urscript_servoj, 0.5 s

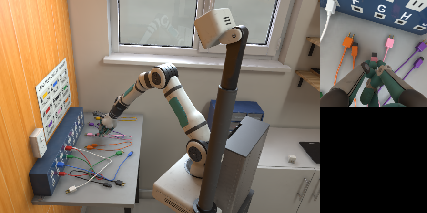R joints 8 40 96 50 31 43, 726 4 50, 42 33 -84, 4 -94 -35, 16, tips 0 24 109, -23 9 81, 11 10 146, 4 -8 129, -10 -7 145. Torso joints 672. Base. Camera -285 824 944, 51 -71 -48, -80 -60 5
servoj([0.1427, 0.6920, 1.6781, 0.8766, 0.5332, 0.7497])
rq_move(230)
set_thumb([0.000, 0.024, 0.109])
set_index([-0.023, 0.009, 0.081])
set_middle([0.011, 0.010, 0.146])
set_ring([0.004, -0.008, 0.129])
set_little([-0.010, -0.007, 0.145])
set_torso([0.672])
set_base([0.000, 0.000, 0.0000])

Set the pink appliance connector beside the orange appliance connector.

servoj([0.1288, 0.7078, 1.7417, 1.0235, 0.4911, 0.5400])
set_thumb([0.000, 0.028, 0.100])
set_index([-0.020, 0.007, 0.094])
set_middle([-0.003, -0.003, 0.134])
set_ring([0.009, -0.012, 0.122])
set_little([0.004, 0.004, 0.135])
